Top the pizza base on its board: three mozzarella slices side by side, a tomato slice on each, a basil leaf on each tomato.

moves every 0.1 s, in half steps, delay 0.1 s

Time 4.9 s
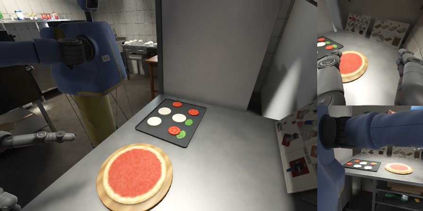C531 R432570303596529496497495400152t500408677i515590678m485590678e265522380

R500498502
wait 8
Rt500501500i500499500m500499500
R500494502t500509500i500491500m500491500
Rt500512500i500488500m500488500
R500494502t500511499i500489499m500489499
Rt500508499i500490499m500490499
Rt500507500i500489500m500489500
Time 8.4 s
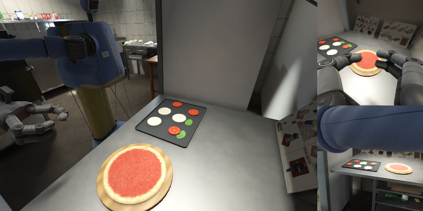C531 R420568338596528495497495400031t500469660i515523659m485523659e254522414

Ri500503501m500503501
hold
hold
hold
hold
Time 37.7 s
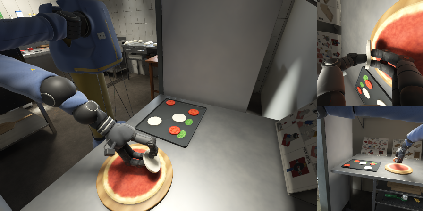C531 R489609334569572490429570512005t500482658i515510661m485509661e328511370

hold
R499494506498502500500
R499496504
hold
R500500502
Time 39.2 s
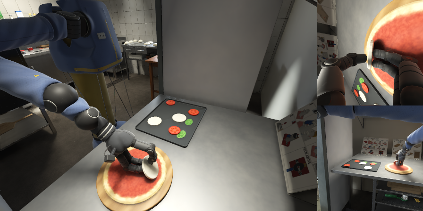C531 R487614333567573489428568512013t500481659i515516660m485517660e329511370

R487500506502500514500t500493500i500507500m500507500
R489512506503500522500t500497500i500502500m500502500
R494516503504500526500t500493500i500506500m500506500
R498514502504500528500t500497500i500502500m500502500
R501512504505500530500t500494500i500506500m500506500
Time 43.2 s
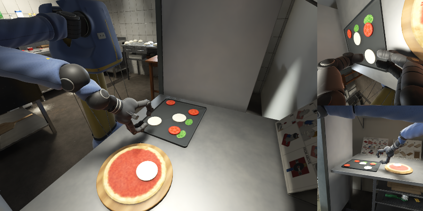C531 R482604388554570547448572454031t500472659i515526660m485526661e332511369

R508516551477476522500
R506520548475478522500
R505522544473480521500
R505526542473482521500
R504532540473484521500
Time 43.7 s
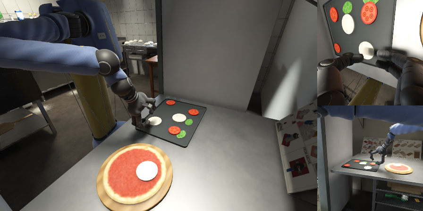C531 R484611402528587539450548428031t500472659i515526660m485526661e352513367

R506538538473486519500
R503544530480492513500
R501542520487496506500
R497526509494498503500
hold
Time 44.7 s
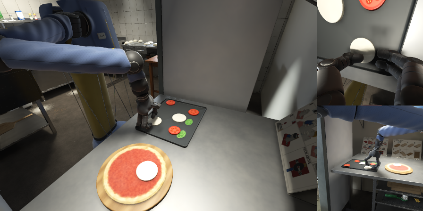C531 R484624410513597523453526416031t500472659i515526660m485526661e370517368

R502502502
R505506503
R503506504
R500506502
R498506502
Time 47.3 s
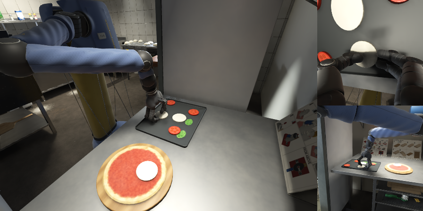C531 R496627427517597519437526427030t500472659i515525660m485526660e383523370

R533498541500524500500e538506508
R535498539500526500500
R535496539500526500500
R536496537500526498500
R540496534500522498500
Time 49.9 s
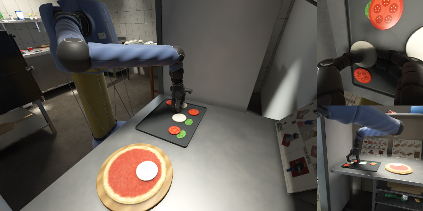C531 R530627453513597523452526416030t500472659i515525660m485526660e424526384

R501488508
R501484506
R501482506502498498500m500499499
R501478506508498497500
R501474504513500494500i500499499
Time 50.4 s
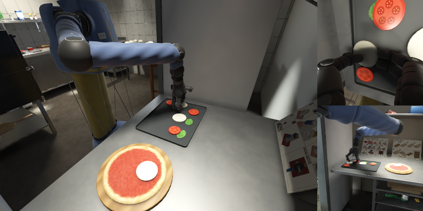C531 R531624454514596523453527416031t500472659i515526660m485527661e425525385

R501472504518500489500m500498499
R501472508522500486500
R501470508524500486500
R504468510526500484500
R504472512528500483500
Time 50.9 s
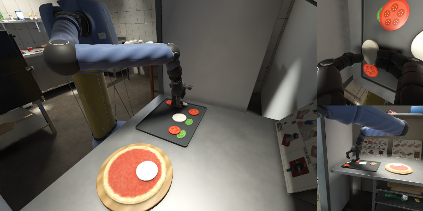C531 R532618456521591537456543421031t500472659i515526660m485526660e414527380

R504476510532500483500
R504478510533500480500m500499501
R501482506533500480500
R501486506533500480500i500500501m500500501
R501488506535500480500
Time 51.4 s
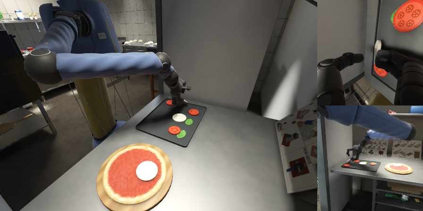C531 R533610458535571561466570438030t500472659i515525659m485524660e398534375

R501490504533500480500m500501501
R499492504531500481500
R498496502529502481500i500501501m500502501
R498498500530502483500
R496498501526500486500m500502500
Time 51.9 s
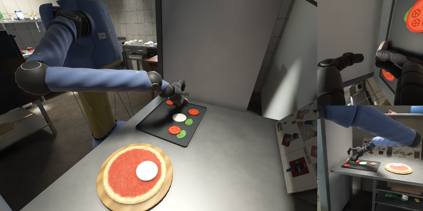C531 R534607459543547577478588459029t500472659i515525660m485525660e387543375

R499500504517500489500
R499504504509500494500i500501500
R501504506504500499500
R501506508496500503500t500501499i500499500m500501500e508496501
R504510510487502508500i500500501m500500501e518482497
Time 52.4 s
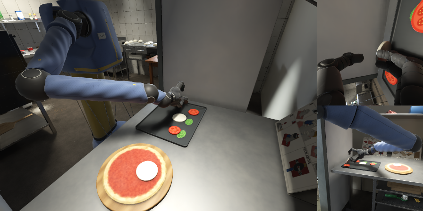C531 R534607459547530583486595474030t500473659i515525660m485525660e384549376

R504514512480502511500t500503500i500498500m500498501
R504518514476500514500t500502500m500500501
R504518512472500517500t500503500i500496500m500497500
R503518508470500517500t500501500i500499500m500499500
R501520506470500517500t500501499i500499499m500498499
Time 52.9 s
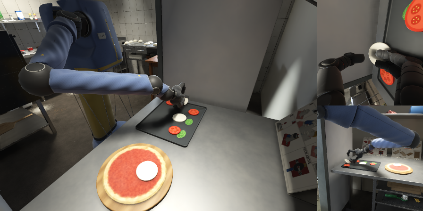C531 R535613461543549576476587458025t500475658i515522660m485524660e390543376

R501518504472500515500t500502500i500497500m500497500
R498514502476500514500t500504500i500495500m500495500
R498506502485500508500
Rt500504500i500496500m500495500
Rt500503500
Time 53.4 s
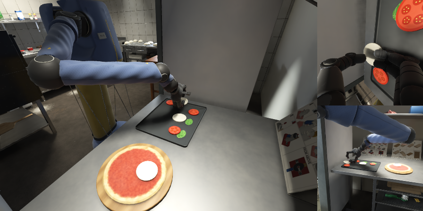C531 R535618461537568563466573441018t500479658i515518660m485520660e399538377

Rt500503500i500495500m500495500
Rt500503500i500495500m500495500
Rt500504500i500495500m500495500
Rt500504500i500495500m500495500
Rt500504500i500495500m500495500
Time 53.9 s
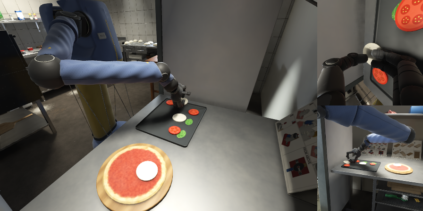C531 R535618461536569562466572440007t500483658i515512660m485513660e400538377

Rt500504500m500496500
Rt500504500
Rt500504500
Rt500501499i500498499m500498499
Rt500500499
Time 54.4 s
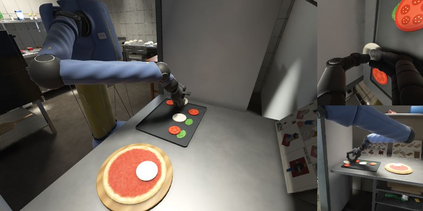C531 R535618461536569563466572440000t500490659i515507660m485507660e400538377

Rt500500499
R498496502498500500500
R498490500493500505500t500496500i500504500m500504500
R496482499487500508500t500489501i500513501m500513501
R495482497478498512500t500484502i500519501m500519501
R495486495472498517500t500487502
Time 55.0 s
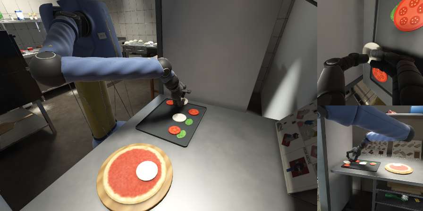C531 R534617460533575558463567435007t500483658i515513660m485513660e402535377

R495490495469500519500t500492500
R493494493467500520500i500504500
R493496495465500520500t500499499
R493500493467500520500
R495502495472500517500
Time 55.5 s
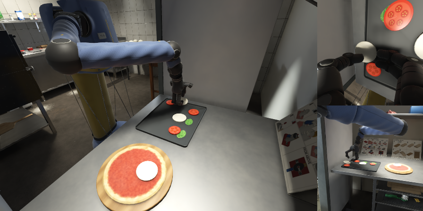C531 R533616457520592534455539420030t500473659i515525660m485525660e417526381

R495504495480500511500
R498502498489500506500
hold
hold
hold
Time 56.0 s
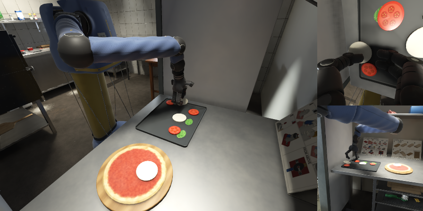C531 R532617456513597523452526416030t500473659i515526660m485525660e426522385

hold
R505496517498500502500e522492511
R510496535494500503500e542474520
R519504556491500506500e567468536
R523512567489500506500e581466548
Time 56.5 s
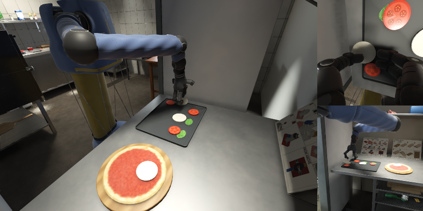C531 R533618460512597520452523415030t500473659i515526660m485525660e431519387

R520516560489500506500e570468545
R513516541492500503500e550484534
R505508519
hold
hold
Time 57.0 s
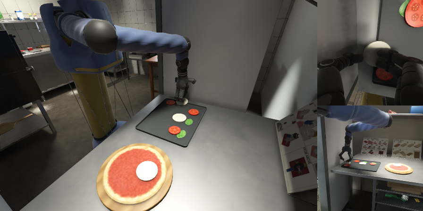C531 R537622471508599514451516414030t500473659i515526660m485525660e445513396

hold
hold
hold
R499500504
R498504502
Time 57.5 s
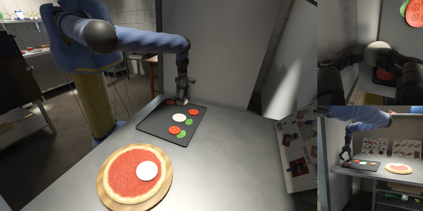C531 R537622471508599514451516414030t500473659i515526660m485525660e445513396

R498506502
R498506502
R498506502
R498508502
R500508502
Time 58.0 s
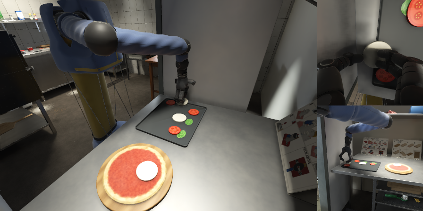C531 R537624471508599514451516414030t500473659i515526660m485525660e445514397

R498496502
Rm500501501
hold
hold
hold
hold
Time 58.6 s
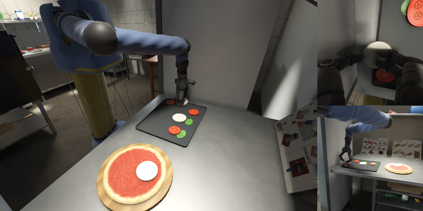C531 R537624471508599514451516414030t500473658i515525660m485525660e445514397

hold
R498498500m500501500
R495498497
R492500489
R490502485
R489502483
R487502484
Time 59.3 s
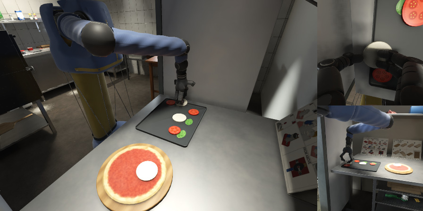C531 R536625468508599514451516414030t500473659i515525660m485526660e443515395

R488502486
R488502486
R489502483
R489500483
R490500487
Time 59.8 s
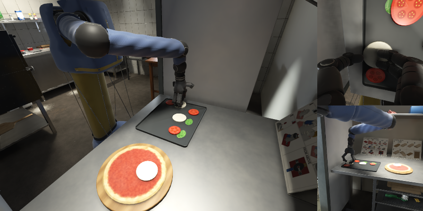C531 R533626463508599514451516414030t500473659i515525660m485526660e439515392

R492498491m500500501
R495490495
R498484500
R498486502
hold
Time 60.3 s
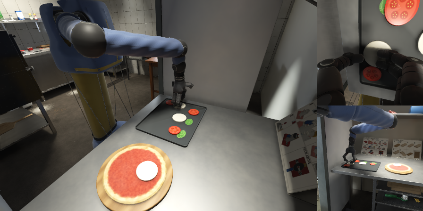C531 R532624461508599514451516414030t500473659i515525660m485526661e437514391

hold
Rm500500499
R500494502
R501480504
R501468508
R504484512498500500500
R504508514
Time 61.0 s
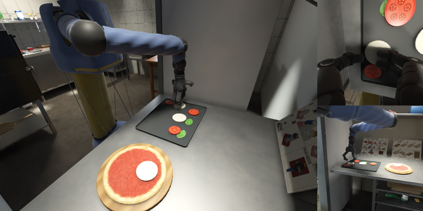C531 R532621461508599514451516414030t500473659i515525660m485526660e437512390

R504514510
hold
hold
hold
R495478495502500500500
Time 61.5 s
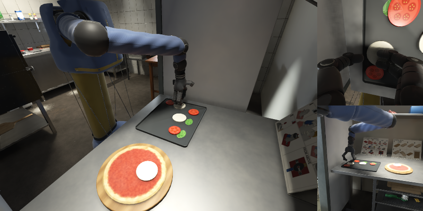C531 R533622463508599513451515414030t500473659i515525660m485526660e439513392

R489464483504500497500
R477476455509500494500
R465502435515500492500
R469524446511500494500e429520463
R483532472506500497500e469514485
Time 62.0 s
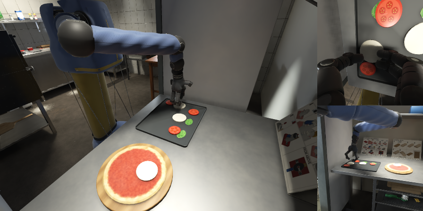C531 R530618456511598518452521415030t500473659i515525660m485526660e426513384

R497522494e489512496
hold
hold
hold
hold
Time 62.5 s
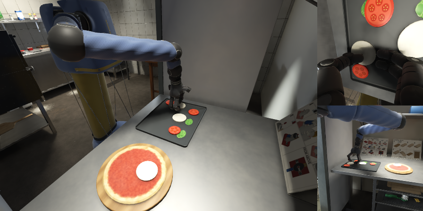C531 R527623450513597522452526416030t500473659i515525660m485526660e422515382

hold
R499484504500506500500
R495472507500514500500
R493470509500524500500
R491478509500532500500
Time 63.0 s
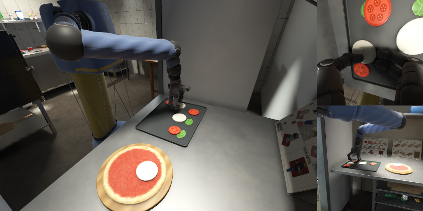C531 R526621450514597522448526418030t500473659i515525660m485526660e421514381

R491488509500536500500
R491498509500536500500
R491504509500536500500
R491510509500534500500
R493518507500526500500
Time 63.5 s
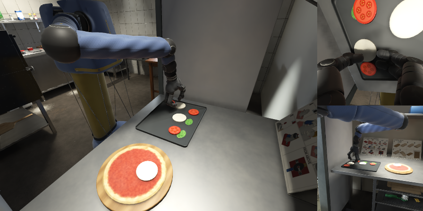C531 R524619452520597516425526439030t500473659i515525660m485526660e418516380

R493524507500518500500
R495516505
R499504504498502498500
R500496502
R498496502500500500500
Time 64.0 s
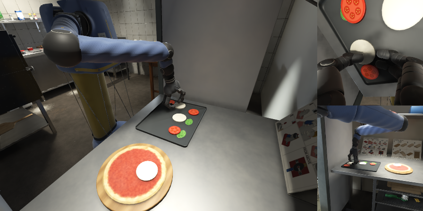C531 R523624453522597513417526451030t500473659i515525660m485526660e418519380

hold
hold
R502484502500494500500
R504472499500486500500
R506472499500476500500e500482498
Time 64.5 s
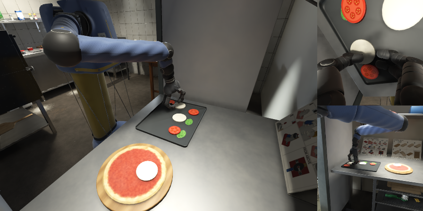C531 R523623453522597513417526450030t500473659i515525660m485526660e418519380

R504480497500468500500e502484500
R506488497500464500500e504490501
R506496497500464500500e511494504
R506502497500464500500
R505510495500466500500
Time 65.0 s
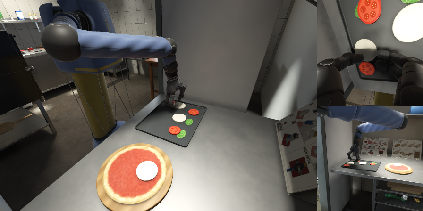C531 R525619452518597519433526430030t500473659i515525660m485526660e419514381

R504518497500472500500
R502524500498482500500
R500514500498492500500
hold
hold
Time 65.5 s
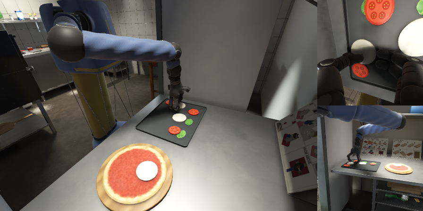C531 R526623451513597522453526416030t500473659i515525660m485526660e422515382

R498498502
hold
hold
R498498502
R498502502
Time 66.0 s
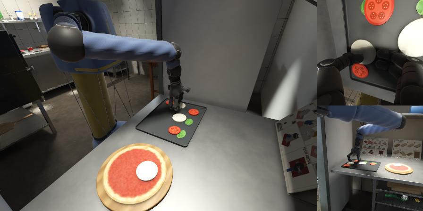C531 R526624451513597522453525416030t500473659i515525660m485526660e422515382

R500506502
R500508502
R498508502
R498506502
R498506502
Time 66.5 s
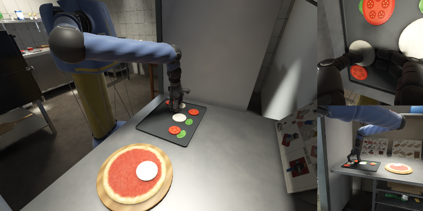C531 R526626451513597522452525416030t500473659i515525660m485526660e422517382

R498508502
R498508502
R498496502m500500501
hold
hold
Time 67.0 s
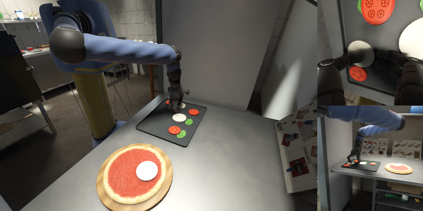C531 R526627450513597522452525416030t500473659i515525660m485525660e423517382

hold
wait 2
R501496508
R504496514502500498500m500501500
R505496517
R505496515
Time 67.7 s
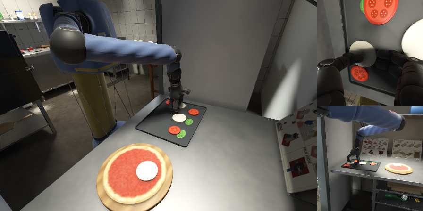C531 R527627452513596523453526416030t500473659i515525660m485525660e423518383

R504496512
hold
hold
hold
R504498510
R506498515
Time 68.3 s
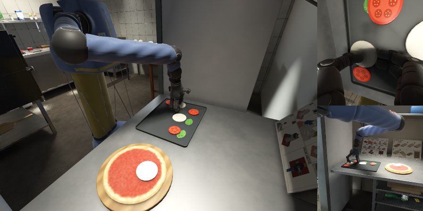C531 R528627454513596523453527416030t500473659i515526660m485526660e424518383

R506496515
R504492512m500499500
R501488508
R501484506
R501482506504500499500
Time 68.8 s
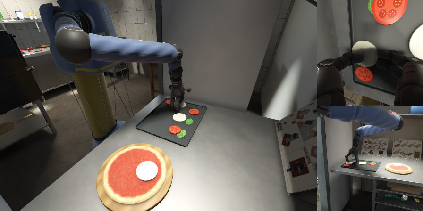C531 R529626456513596523453526416031t500473659i515526660m485526660e426518384

R501478506508500497500i500499500
R501474504513500492500
R501472504517500489500
R501472506522500488500i500498499
R503468508524500486500
